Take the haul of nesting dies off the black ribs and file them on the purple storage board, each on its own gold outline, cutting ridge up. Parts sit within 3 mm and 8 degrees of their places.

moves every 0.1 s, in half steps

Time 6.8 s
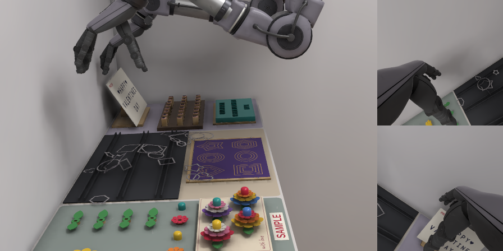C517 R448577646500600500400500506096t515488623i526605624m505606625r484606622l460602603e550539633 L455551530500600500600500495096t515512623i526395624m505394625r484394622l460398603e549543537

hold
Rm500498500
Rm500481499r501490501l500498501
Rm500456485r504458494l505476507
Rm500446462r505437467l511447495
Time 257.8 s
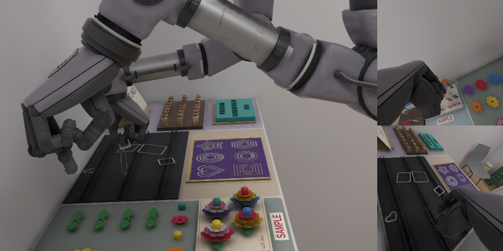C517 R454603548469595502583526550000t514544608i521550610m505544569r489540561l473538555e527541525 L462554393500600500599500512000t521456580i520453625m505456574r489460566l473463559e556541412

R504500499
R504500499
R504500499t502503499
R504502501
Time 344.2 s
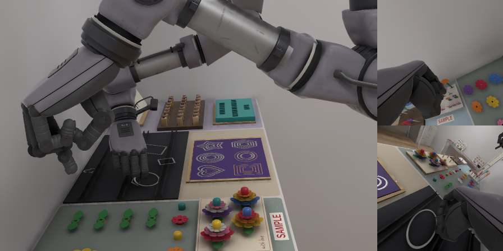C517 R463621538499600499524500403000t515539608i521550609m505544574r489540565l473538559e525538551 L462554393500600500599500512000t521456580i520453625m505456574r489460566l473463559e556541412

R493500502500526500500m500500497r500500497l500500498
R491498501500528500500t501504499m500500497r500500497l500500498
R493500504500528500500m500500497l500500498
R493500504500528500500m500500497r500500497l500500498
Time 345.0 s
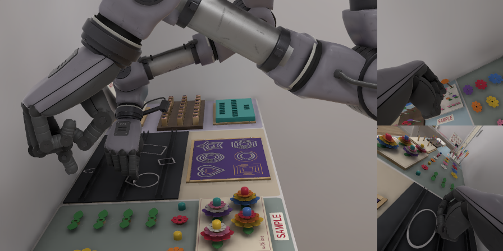C517 R460621539500600500483500402000t515540608i521550609m505544566r488541558l473539553e532537555 L462554393500600500599500512000t521456580i520453625m505456574r489460566l473463559e556541412

R498500499499502502500
hold
Rm500501499r500501499l500501499
hold
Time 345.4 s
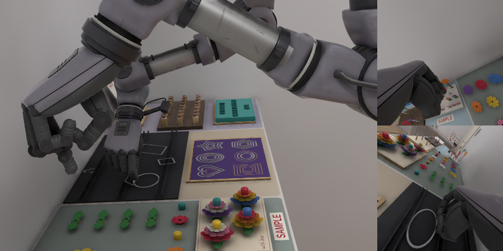C517 R460621539499600500482500402000t515540608i521550609m505544564r488542556l472540551e533537556 L462554393500600500599500512000t521456580i520453625m505456574r489460566l473463559e556541412

hold
Rt501502499i500498499
Rt500501500i500499500
Rt500499500i500501500
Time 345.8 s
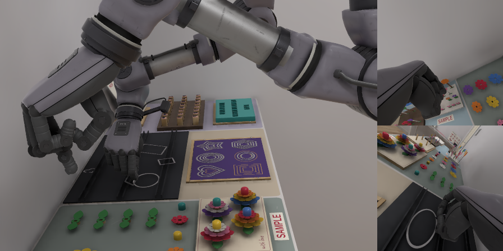C517 R460621539499600500482500402000t515539608i521550609m505545563r488542556l472540551e533537556 L462554393500600500599500512000t521456580i520453625m505456574r489460566l473463559e556541412

hold
Rt500499500i500501500
Rt500499500i500501500
Rt500495500i500504500
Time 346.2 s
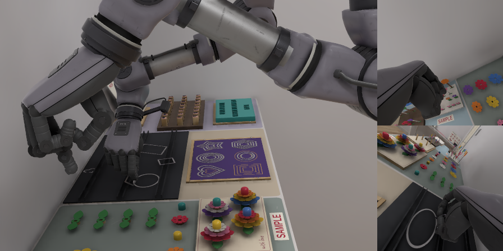C517 R460621539499600500482500402000t514538608i521552609m505545563r488542556l472540551e533537556 L462554393500600500599500512000t521456580i520453625m505456574r489460566l473463559e556541412

Rt501493500i501509500m500499505r500498504l500498504
Rm500498507r500497506l500499504
Rt501498500m500499507r500498508l500499505
Rm500500506l500499505
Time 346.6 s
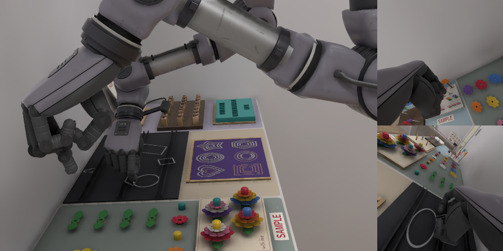C517 R460621539499600500482500402005t515531608i522560609m505543570r489540562l473539555e533537556 L462554393500600500599500512000t521456580i520453625m505456574r489460566l473463559e556541412

Rt500501500r500500504
R500498500
R500494500m500500501l500500501
R500490500
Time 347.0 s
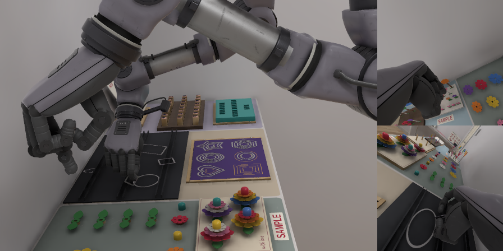C517 R460620539499600500482500402004t515532608i522560609m505543574r489540566l473538559e533537556 L462554393500600500599500512000t521456580i520453625m505456574r489460566l473463559e556541412

R500484500
R500482500502494499500
R498482499508484500500
R495482496510474501500
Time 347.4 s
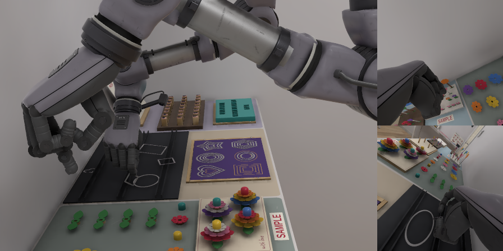C517 R460616539499600503487502401004t515532608i522560609m505543574r489540566l473538559e534537556 L462554393500600500599500512000t521456580i520453625m505456574r489460566l473463559e556541412

R492486498510472501500
R489490501512470502500
R486494504512470502500
R483496507512472502500
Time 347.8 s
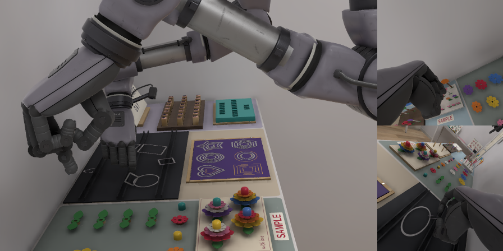C517 R457614540496599510510511401004t515532608i522560609m505543574r489540566l473538559e529538552 L462554393500600500599500512000t521456580i520453625m505456574r489460566l473463559e556541412

R482496511512472502500
R484498510510474501500
R487502509508482500500
R492508506504490499500
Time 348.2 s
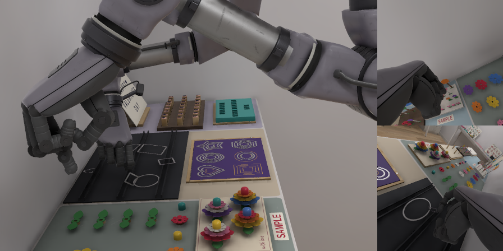C517 R454614542492598517527518406004t515532608i522560609m505543574r489540566l473538559e523538548 L462554393500600500599500512000t521456580i520453625m505456574r489460566l473463559e556541412

R499510504
R502508501
hold
hold
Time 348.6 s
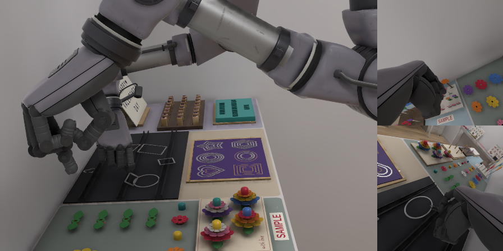C517 R453615543493598517529519406004t515532608i522560609m505543574r489540566l473538559e521538547 L462554393500600500599500512000t521456580i520453625m505456574r489460566l473463559e556541412

hold
hold
R499502502
R501504504
R501504504
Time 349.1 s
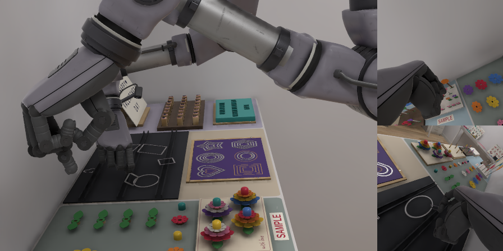C517 R453616543492598517529519406004t515532608i522560609m505543574r489540566l473538559e521538547 L462554393500600500599500512000t521456580i520453625m505456574r489460566l473463559e556541412

R501504502
R502506501
R502506501
R504506501
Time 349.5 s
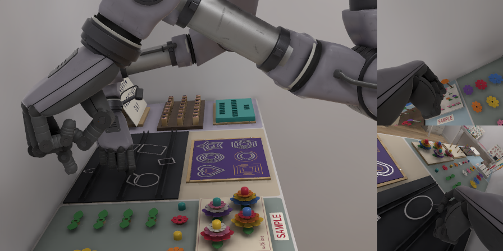C517 R454617543493598517529519406004t515532608i522560609m505543574r489540566l473538559e521538547 L462554393500600500599500512000t521456580i520453625m505456574r489460566l473463559e556541412

hold
R502502501i500500501
hold
hold
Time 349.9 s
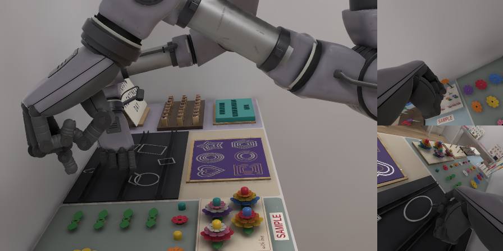C517 R454617544493598517529519406004t515532608i522560610m505543574r489540566l473538559e521538547 L462554393500600500599500512000t521456580i520453625m505456574r489460566l473463559e556541412

hold
R498496499
R494494498
R495488496
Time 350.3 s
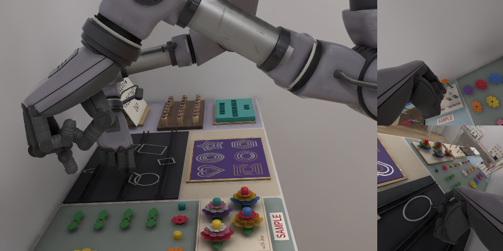C517 R454617543493598517529519406004t515532608i522560610m505543574r489540566l473538559e521538547 L462554393500600500599500512000t521456580i520453625m505456574r489460566l473463559e556541412

R499484496498504499500
R506484494492512498500
R511488493487518496500
R516496495485518495500
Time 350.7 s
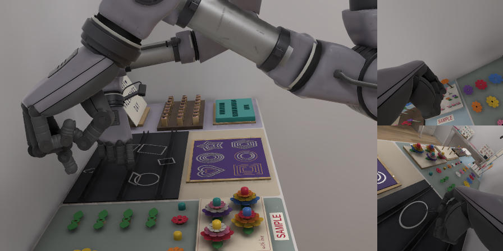C517 R455613542496599511520512403004t515532608i522560610m505543574r489540566l473538559e524538550 L462554393500600500599500512000t521456580i520453625m505456574r489460566l473463559e556541412

R520504496487516496500
R525508495489514496500
R522510496490514497500
R516516496492512498500
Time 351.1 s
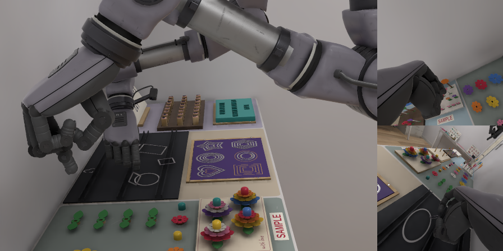C517 R460615540499600504509504400004t515532608i522560610m505543574r489540566l473538559e528537554 L462554393500600500599500512000t521456580i520453625m505456574r489460566l473463559e556541412

R507520496492508500500
R503522497
R502520501
R501516498
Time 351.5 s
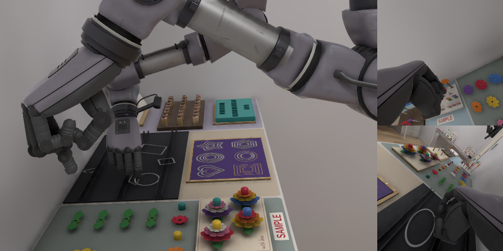C517 R461620540500600501507501400004t515532608i522560610m505543574r489540566l473538559e528537554 L462554393500600500599500512000t521456580i520453625m505456574r489460566l473463559e556541412

R500510500
hold
R500502500
Rt500501500i500498499
Rt500505500i499494499
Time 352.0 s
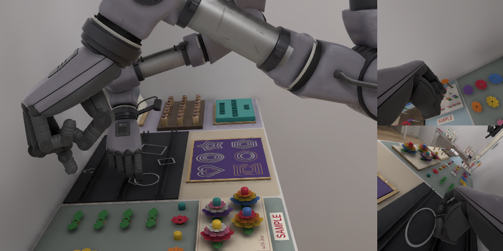C517 R461621540499600501507501400004t515533608i522560610m505543574r489540566l473538559e527537554 L462554393500600500599500512000t521456580i520453625m505456574r489460566l473463559e556541412

hold
Ri500495500
Rt500503500i500495500
Rt500503500i500495500
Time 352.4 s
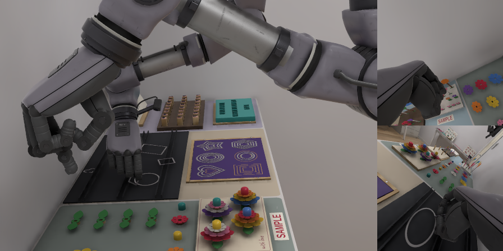C517 R461621540499600501507501400000t515537608i521553609m505543574r489540566l473538559e527537554 L462554393500600500599500512000t521456580i520453625m505456574r489460566l473463559e556541412

Rt500503500
Rt500499500i500499500
Rt501502498i500498498m500500499r500501499l500500499
Rt501504497i500496497m500500497r500500497l500500497
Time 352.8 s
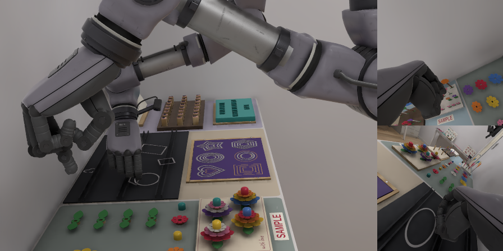C517 R461621540499600501507501400000t515538608i521551609m505543574r489540566l473538559e527537554 L462554393500600500599500512000t521456580i520453625m505456574r489460566l473463559e556541412

hold
Rt501504498i500496498m500500497r500500497l500500498
R500498500t501504499m500500497r500500497l500500498
R500496500500502500500m500500497r500500497l500500498
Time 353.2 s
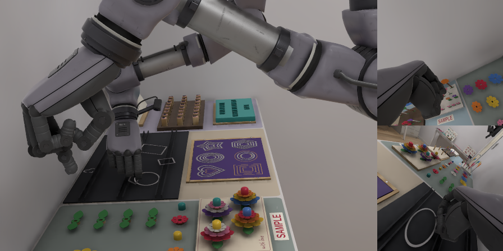C517 R461621540499600501507501400000t515539607i521550609m505543570r489540562l473538556e527537554 L462554393500600500599500512000t521456580i520453625m505456574r489460566l473463559e556541412

R500494500m500500497r500500497l500500498
R498490499500504500500m500500497r500501497l500501498
R496488501500510500500
R497490503498520499500m500500497r500501498l500501498
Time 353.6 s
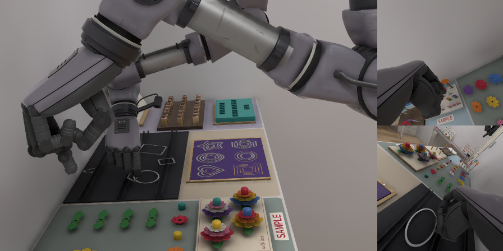C517 R460619540500600501502501400000t515539608i521550609m505543566r488541558l473539553e529537555 L462554393500600500599500512000t521456580i520453625m505456574r489460566l473463559e556541412

R496492507498530499500
R495494509500534500500
R494496506500534500500m500501499r500501499l500501499
R494498506500534500500
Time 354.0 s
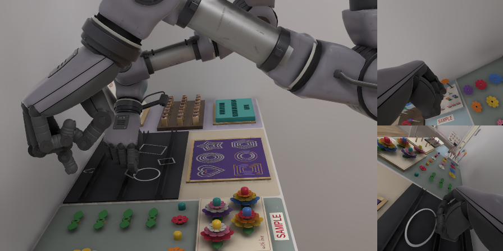C517 R459617541500600500478500402000t515540608i521550609m505544564r488541557l472539552e534536558 L462554393500600500599500512000t521456580i520453625m505456574r489460566l473463559e556541412

R495500509500534500500
R493500508501534502500
R494500506501534502500
R494500505500536500500
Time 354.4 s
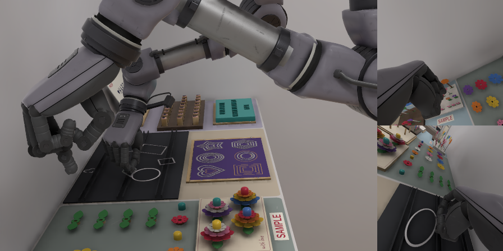C517 R458617543500600501453500411000t515540608i521550609m505544563r488542556l472540551e540535559 L462554393500600500599500512000t521456580i520453625m505456574r489460566l473463559e556541412

R494500506500534500500
R494500506500530500500
R496502505500526500500
R497502503499520502500
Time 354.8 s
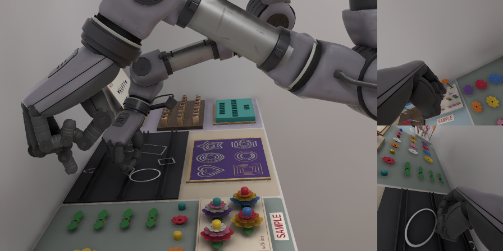C517 R457618544501600500434501425000t515540608i521550609m505544563r488542556l472540551e544535558 L462554393500600500599500512000t521456580i520453625m505456574r489460566l473463559e556541412

R498500501499514502500
R498500501502508501500
hold
hold
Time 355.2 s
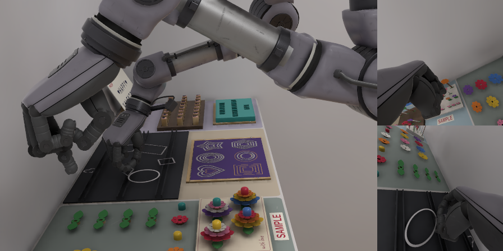C517 R456618544500600501429500430000t515540608i521550609m505544563r488542556l472540551e545536557 L462554393500600500599500512000t521456580i520453625m505456574r489460566l473463559e556541412

hold
hold
hold
hold
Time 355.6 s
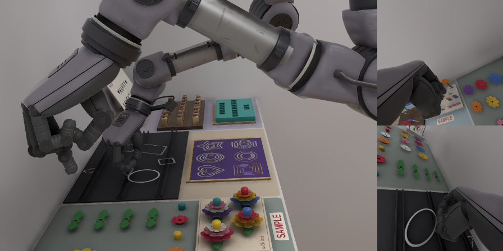C517 R456618544500600501429500430000t515540608i521550609m505544563r488542556l472540551e545536557 L462554393500600500599500512000t521456580i520453625m505456574r489460566l473463559e556541412

hold
hold
hold
hold
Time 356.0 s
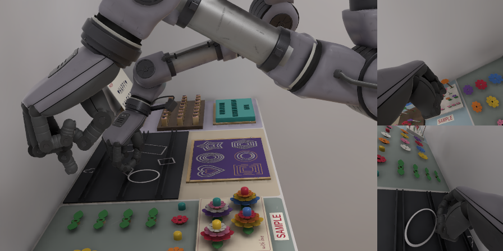C517 R456618544500600501429500430000t515540608i521550609m505544563r488542556l472540551e545536557 L462554393500600500599500512000t521456580i520453625m505456574r489460566l473463559e556541412

hold
hold
hold
hold
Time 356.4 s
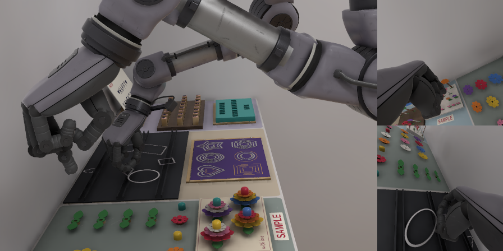C517 R456618545500600501429500430000t515540608i521550609m505544563r488542556l472540551e545536557 L462554393500600500599500512000t521456580i520453625m505456574r489460566l473463559e556541412

hold
hold
hold
hold
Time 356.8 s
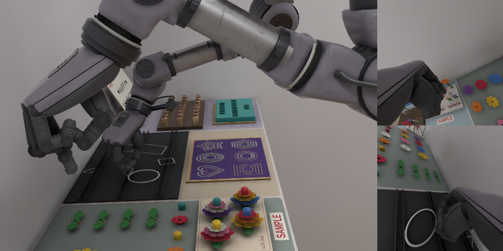C517 R456618545500600501429500430000t515540608i521550609m505544563r488542556l472540551e545536557 L462554393500600500599500512000t521456580i520453625m505456574r489460566l473463559e556541412

hold
hold
hold
hold
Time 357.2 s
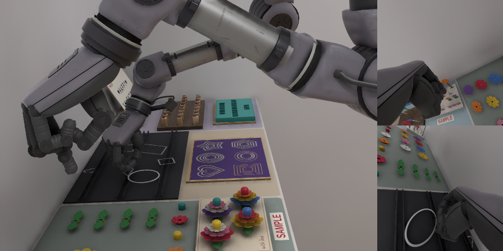C517 R456618545500600501429500430000t515540608i521550609m505544563r488542556l472540551e545536557 L462554393500600500599500512000t521456580i520453625m505456574r489460566l473463559e556541412

hold
hold
hold
hold
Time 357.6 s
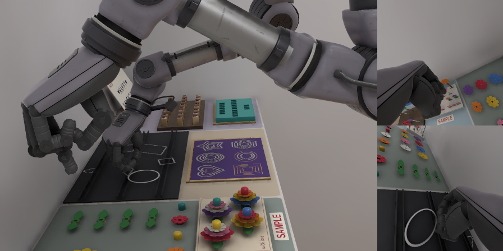C517 R456618545500600501429500430000t515540608i521550609m505544563r488542556l472540551e545536557 L462554393500600500599500512000t521456580i520453625m505456574r489460566l473463559e556541412

hold
hold
hold
hold
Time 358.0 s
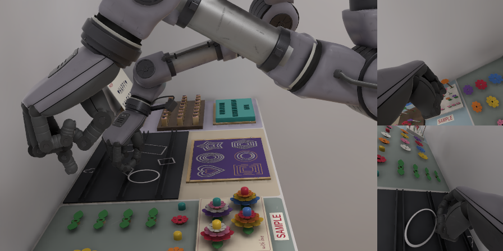C517 R456618545500600501429500430000t515540608i521550609m505544563r488542556l472540551e545536557 L462554393500600500599500512000t521456580i520453625m505456574r489460566l473463559e556541412

hold
hold
hold
hold
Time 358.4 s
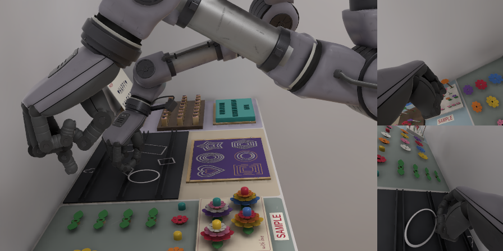C517 R456618545500600501429500430000t515540608i521550609m505544563r488542556l472540551e545536557 L462554393500600500599500512000t521456580i520453625m505456574r489460566l473463559e556541412

hold
R500504500
R500506500
R500506500
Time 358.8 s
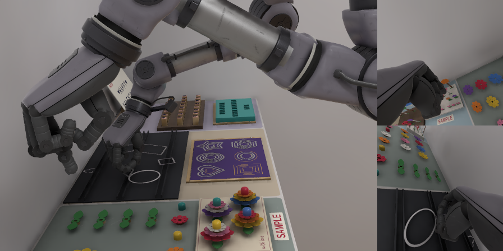C517 R456618545500600501429500430000t515540608i521550609m505544563r488542556l472540551e545536557 L462554393500600500599500512000t521456580i520453625m505456574r489460566l473463559e556541412

R500506500
R500506500
R500504500t501503499r500501500
Rt500501500i500499500
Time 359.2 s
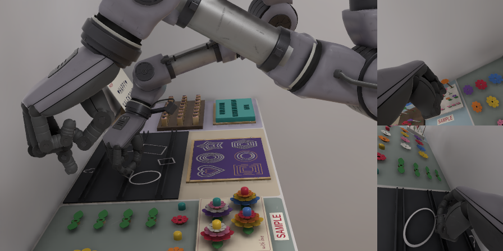C517 R456619545500600501429500430000t515540608i521550609m505544563r488542556l472540551e544536557 L462554393500600500599500512000t521456580i520453625m505456574r489460566l473463559e556541412

Rt500499500i500501500r500499500
Rr500499500
Rt500499500i500501500
Rt500499500i500501500
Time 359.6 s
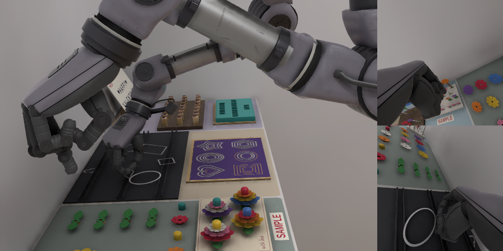C517 R456619545500600501429500430000t515538608i521551609m505544563r488542556l472540551e544536557 L462554393500600500599500512000t521456580i520453625m505456574r489460566l473463559e556541412

Rt500497500i500503500
Rt501493500i501509500m500499503r500499503l500499502
Rm500500506r500499505l500498505
Rt500497500m500500506r500498506l501498505
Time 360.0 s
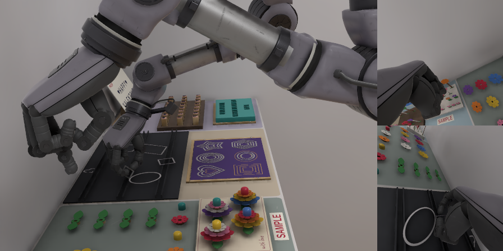C517 R456619545500600501429500430004t516532608i522559609m505544566r488541559l473539554e544536557 L462554393500600500599500512000t521456580i520453625m505456574r489460566l473463559e556541412

Rm500500506r500499506l500499505
Rm500500505r500500505
Rm500500504l500500502
R500496500
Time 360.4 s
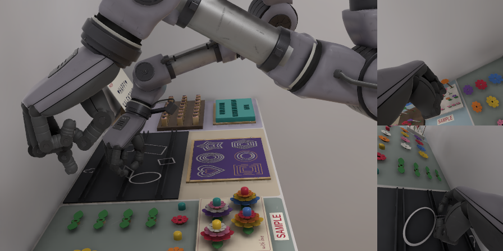C517 R456619545500600501429500430005t515532608i522560609m505544573r489540565l473538558e544536557 L462554393500600500599500512000t521456580i520453625m505456574r489460566l473463559e556541412

R500490500l500500501
R500486500500498500500
R500482500501496498500
R498480501503486497500
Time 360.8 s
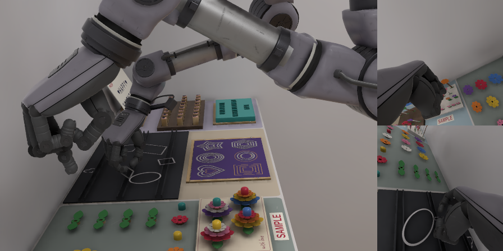C517 R456616544500600501430501429005t515532608i522560609m505544574r489540566l473538559e545535558 L462554393500600500599500512000t521456580i520453625m505456574r489460566l473463559e556541412

R496482501507474496500
R492486500509468497500
R491490501510468495500
R494492506510470495500
